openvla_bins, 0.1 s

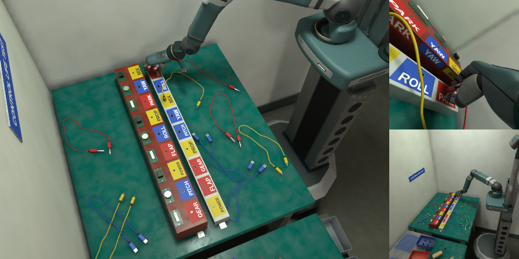R -182 -256 1575, -28 34 90, -96 -8 -27, 10, tips 14 30 122, 15 68 125, 6 43 74. Base. Camera 1226, 0 -55 -83

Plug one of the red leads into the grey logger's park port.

129 126 123 128 128 128 61 128 128 128 128 128 128 128 128 128 128 128 128
